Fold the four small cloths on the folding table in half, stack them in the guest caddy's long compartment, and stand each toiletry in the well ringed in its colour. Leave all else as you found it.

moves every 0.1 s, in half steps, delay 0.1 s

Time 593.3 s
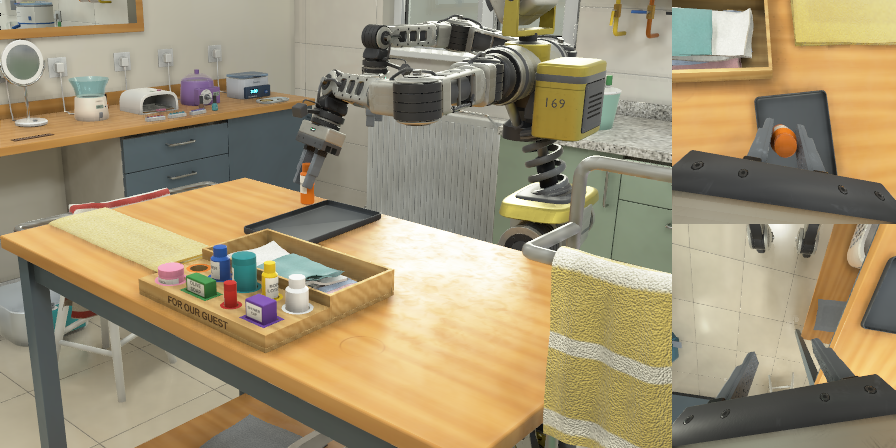C517 R524590761500600499471499404075e581536806 L480604653465591479448499585030e536549602

L452500429498494500500
L451500427500494502500
L452500429500494502500
L452502429500494500500
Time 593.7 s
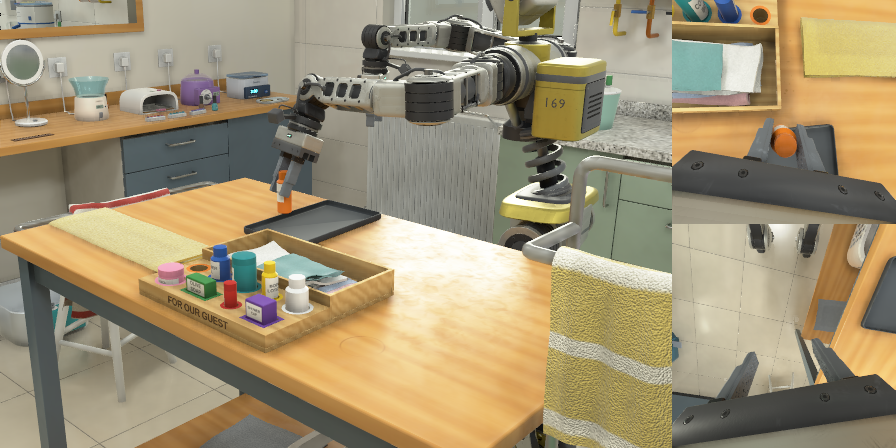C517 R524590761500600499471499404075e581536806 L469604637466591477444500583030e541549600

Re500500502 L450502432500494500500e497506503
L452500431498494500500e491508504
L452500431499494502500
L455502433500494500500
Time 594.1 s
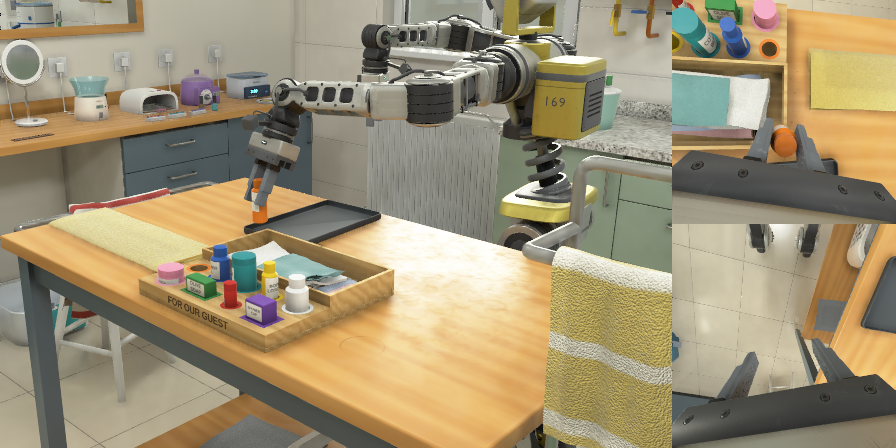C517 R524590761500600500471499404075e581536806 L458604621467591476440500580030e540549600

L455500435500494500500
L456500437
L456500439500496500500
L456500439
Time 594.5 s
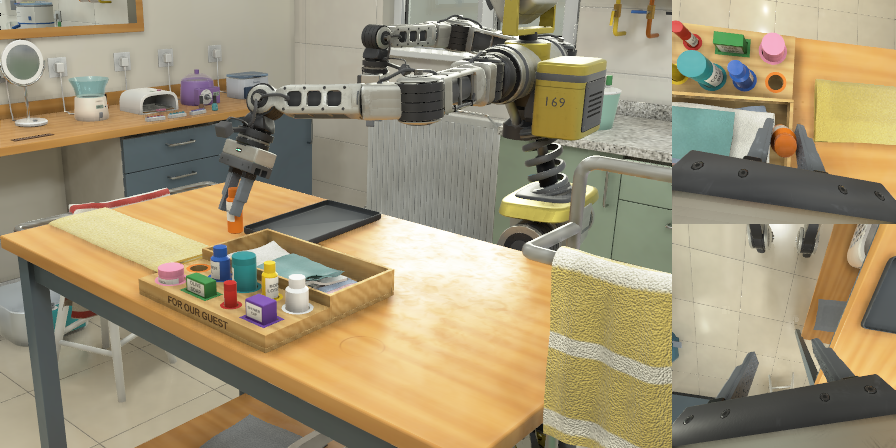C517 R524590761500600500471499404075e581537806 L448604606468591475437500578030e535549603

L459500440499498502500
L462504444
L465512449
L475530463500500500500
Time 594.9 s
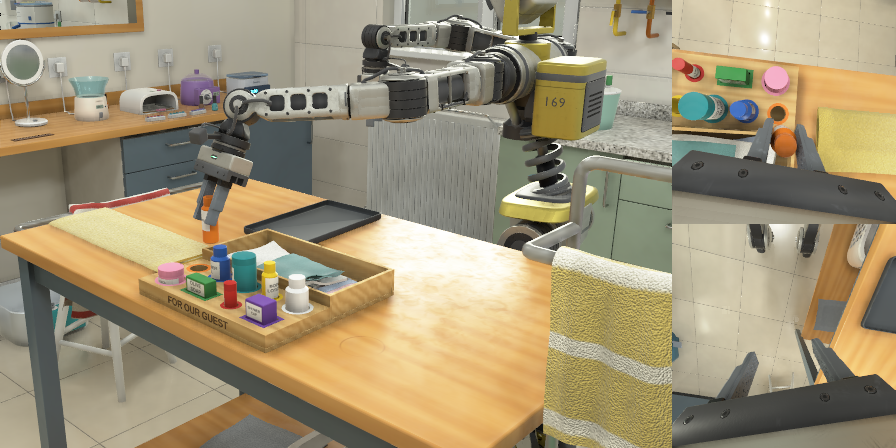C517 R524590761500600500471499404075e581537806 L439605593468591474436500577030e528549608

L485544479
L494536491
L500520498
hold
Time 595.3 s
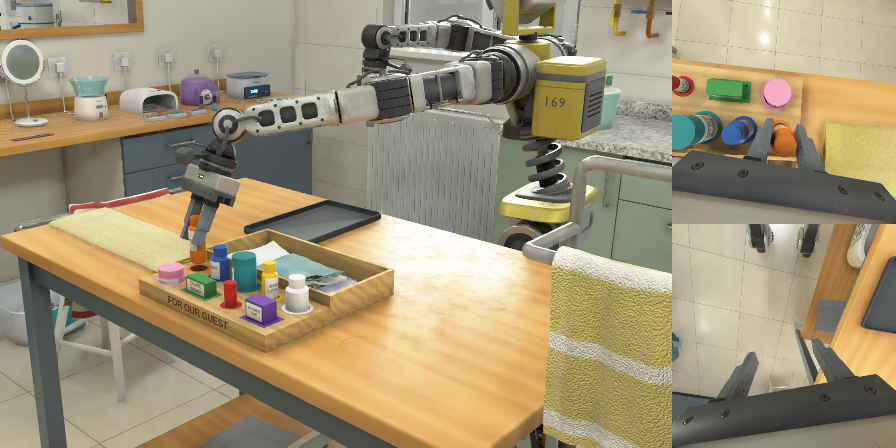C517 R524590761500600500471499404075e581537806 L435612587468591474436500577030e522550613

hold
L500500500
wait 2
L498502500
L498506500
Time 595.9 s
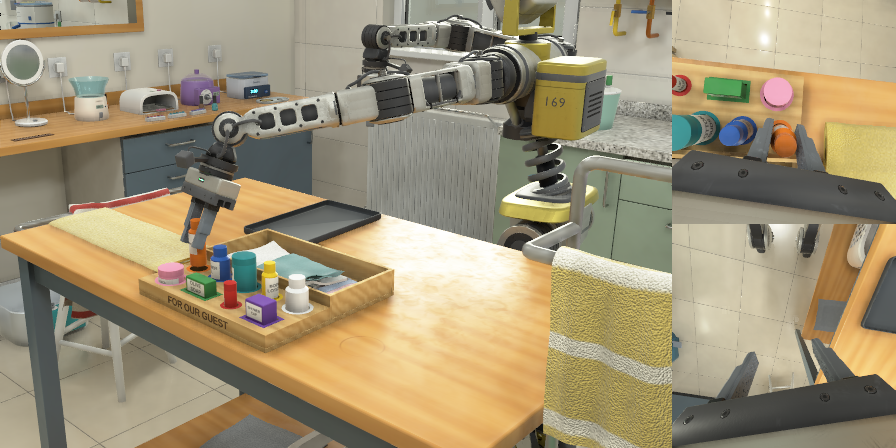C517 R524590761500600500471499404075e581537806 L435613587468591474436500577030e522551613

L500508500
L502506500
hold
L500500500
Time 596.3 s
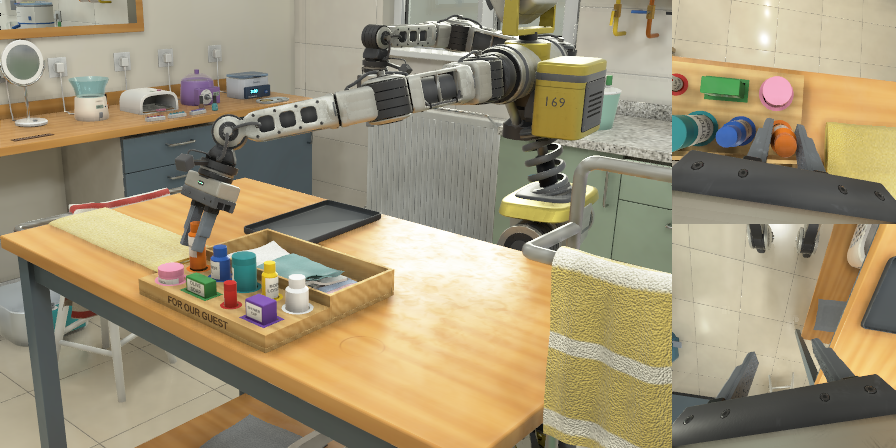C517 R524590761500600500471499404075e581537806 L434615587468591474436500577030e522551613

hold
hold
L502502500
hold
L500504500
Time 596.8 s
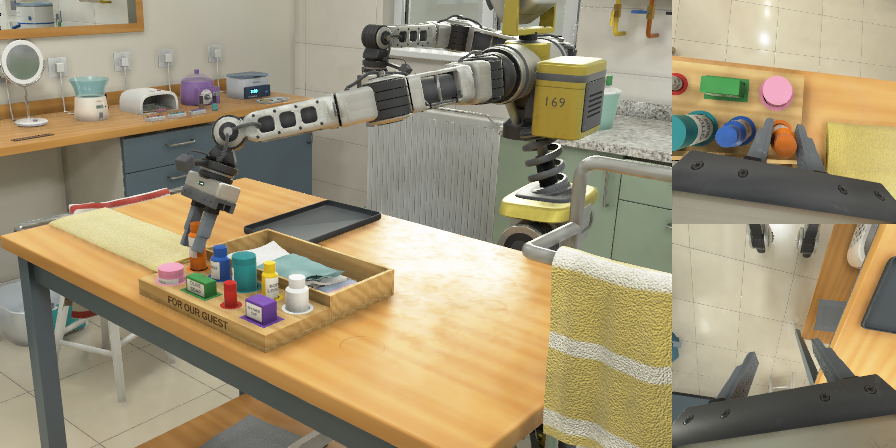C517 R524590761500600500471499404075e581537806 L435615587468591474436500577030e522551613

L500506500
L500508500
L500506500
hold
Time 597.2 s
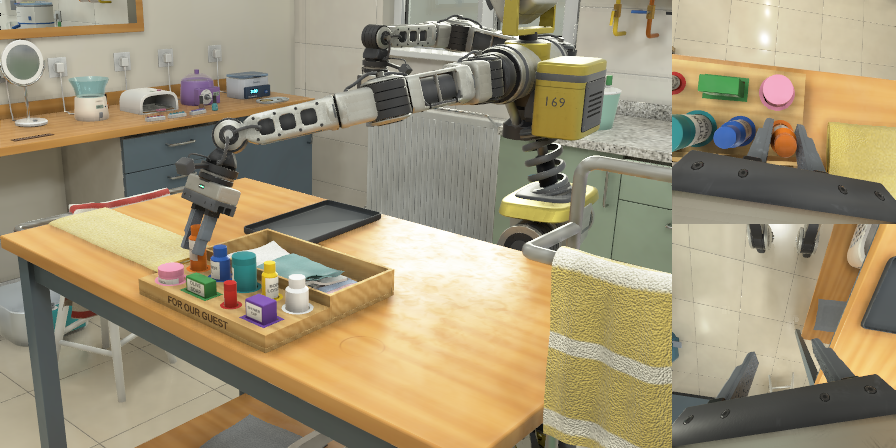C517 R524590761500600500471499404075e581537806 L435617587468591474436500577030e522551614

hold
L500504500
L500510500
L500512500
L500510500
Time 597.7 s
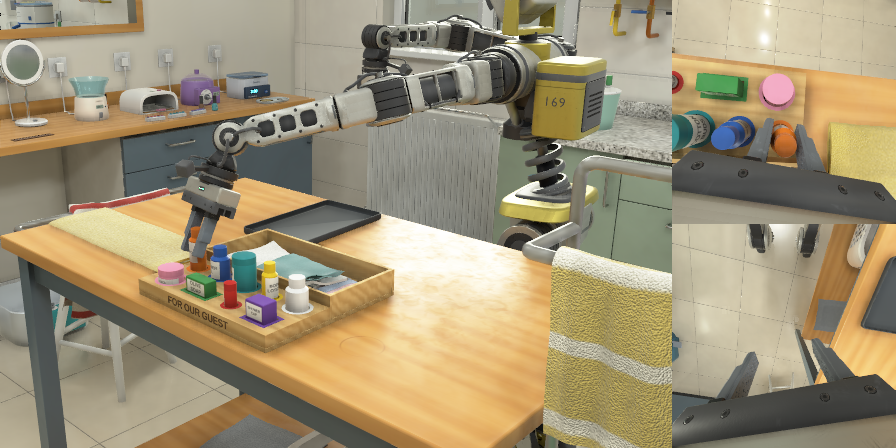C517 R524590761500600500471499404075e581537806 L435618587468591474436500577030e521552614

L500510500
L500510502
L500508502
L500506500
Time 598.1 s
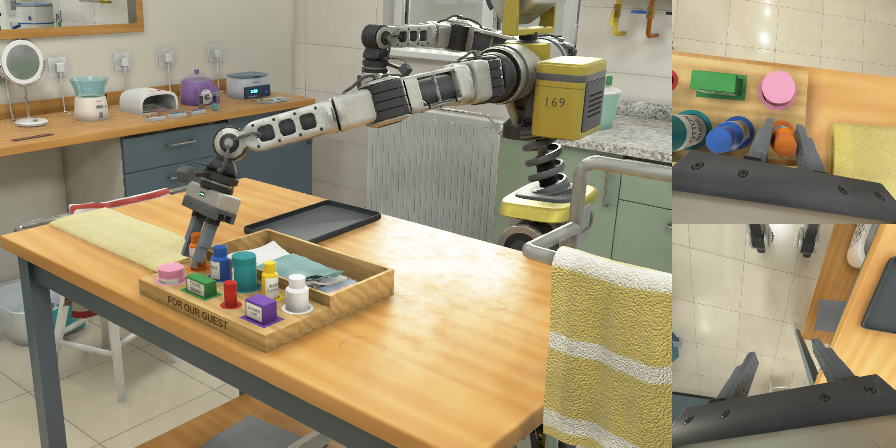C517 R524590761500600499471499404075e581537806 L435620587468591474436500577030e521552614

hold
hold
hold
L500502500500500500512
hold
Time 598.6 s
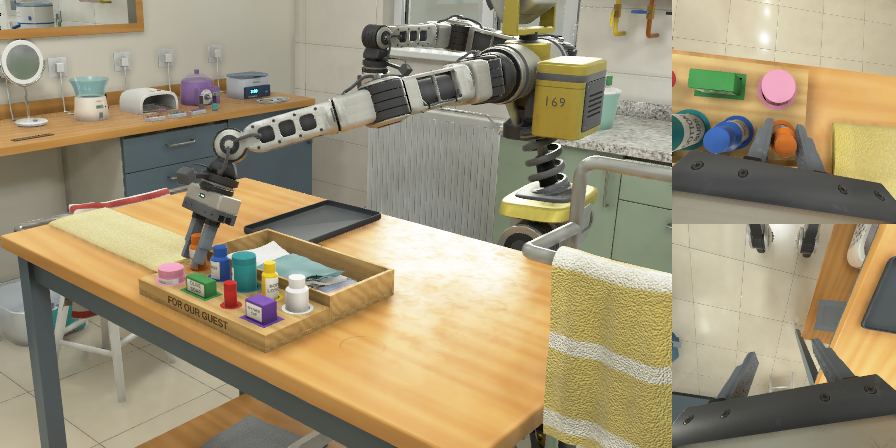C517 R524590761500600499471499404075e581537806 L435621587468591474436500577030e521552615

hold
hold
hold
hold
L500488500
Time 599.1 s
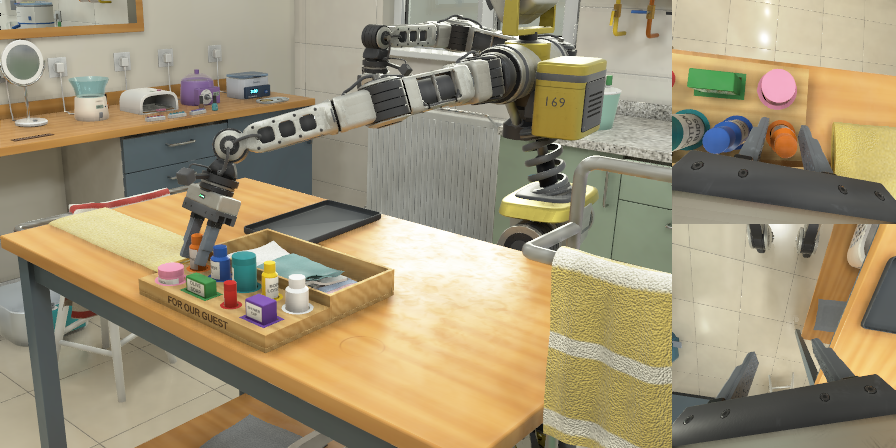C517 R524590761500600499471499404075e581537806 L435621587468591474436500577042e521553614

L503474503
L513458509
L520448516
L528442522
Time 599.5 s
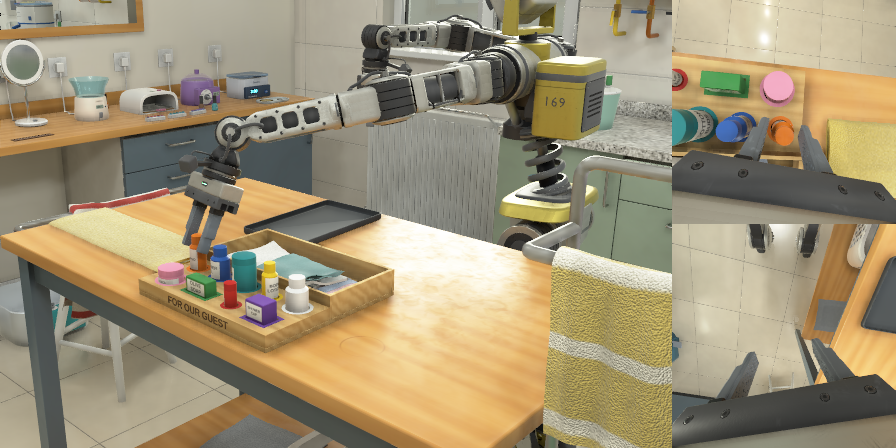C517 R524590761500600499471499404075e581537806 L436614589468591474436500577042e523551612

L531440527
L538440530
L545444534498498500508e544500469
Re500500500 L557454538499496502500e549508472
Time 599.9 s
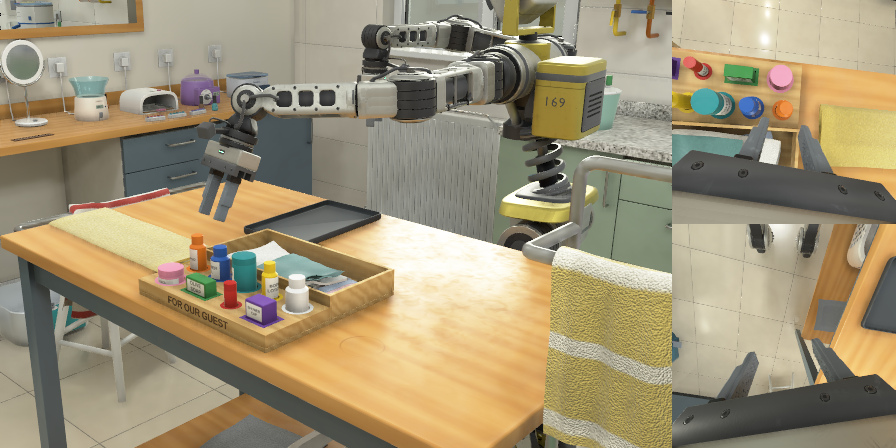C517 R524590761500600499471499404075e581537806 L444601595468591473436500577042e533548605

L565464540497496503510
L570474541497494503500
L572480542497494503510
L572482542497494503500
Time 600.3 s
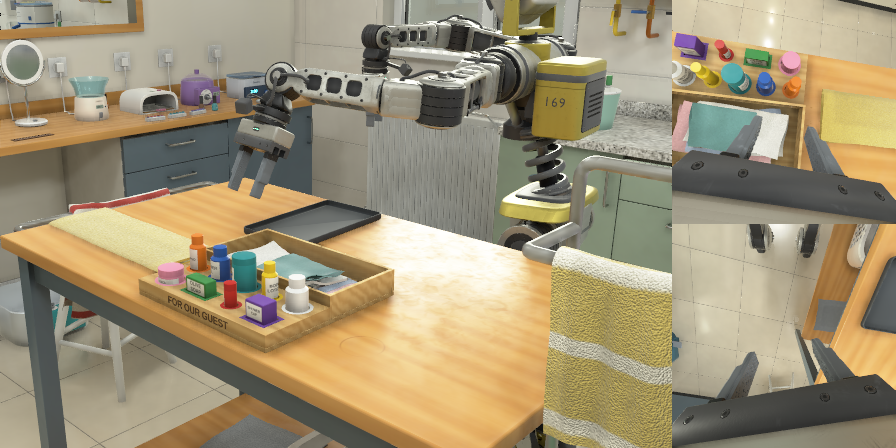C517 R524590761500600499471499404075e581537806 L459593604466589470433500574069e544550598

L574482542497494503510
L572484540499494502500e537508491
L570484541498496500509
L567484539496496501500
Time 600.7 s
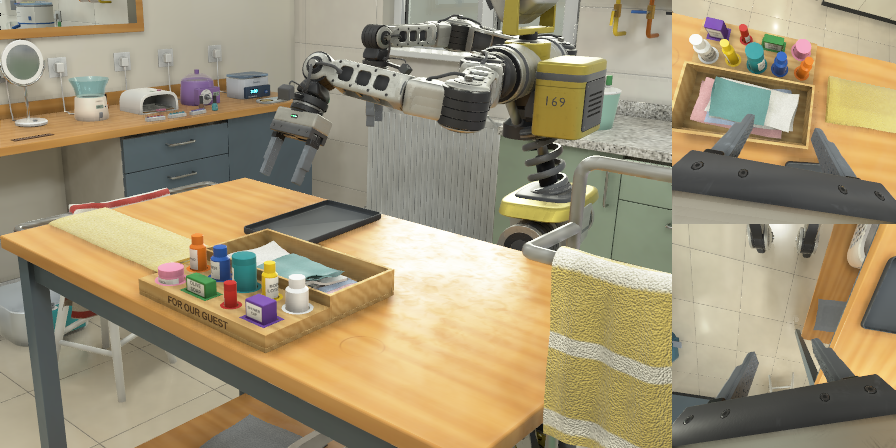C517 R524590761500600499471499404075e581536806 L475588613464587466430499571088e554550595

L564486536497494503500
L559486533497494503500
L552488528498494500500e514504497
L531494517e504508499
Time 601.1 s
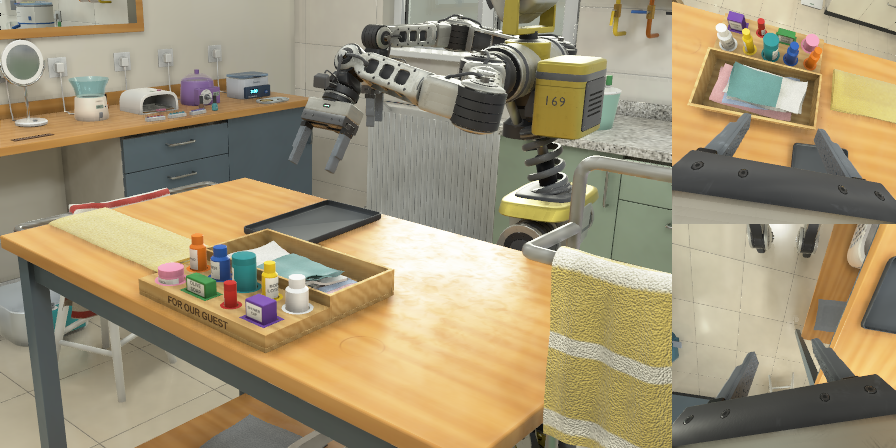C517 R524590761500600499471499404075e581536806 L489584620463585461427499568089e561550593

L510500506500500500500
L500502502
hold
hold
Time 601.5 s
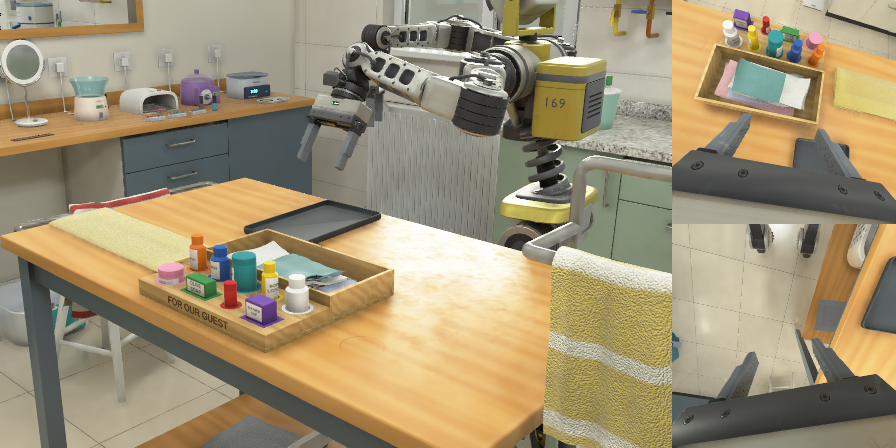C517 R524590761500600499471499404075e581537806 L491584622463584461426499568089e561552593

hold
hold
hold
hold
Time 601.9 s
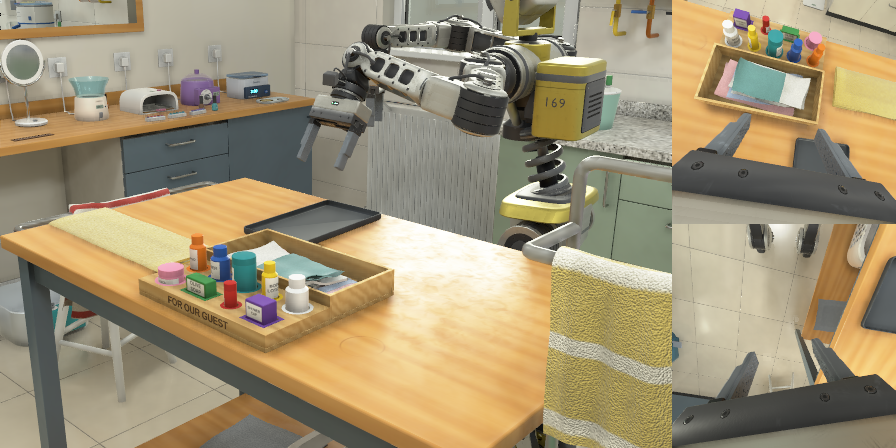C517 R524590761500600500471499404075e581537806 L491584622463585461426499568089e561551593

hold
hold
hold
hold
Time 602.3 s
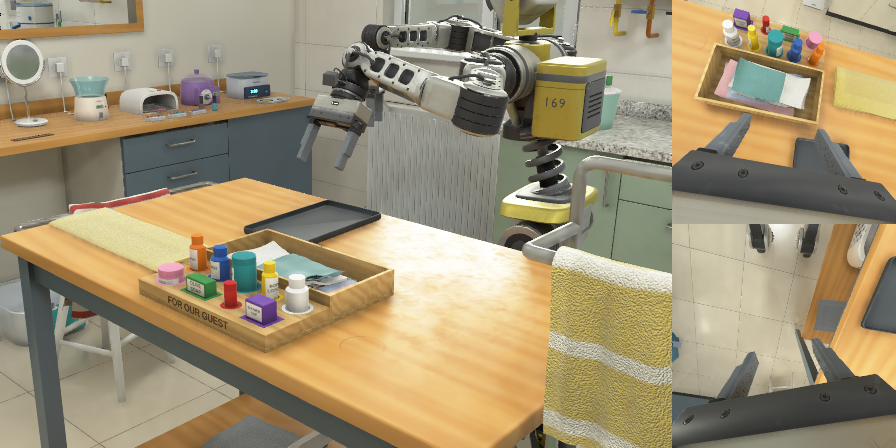C517 R524590761500600500471499404075e581537806 L491584622463585461426499568089e561551593

done
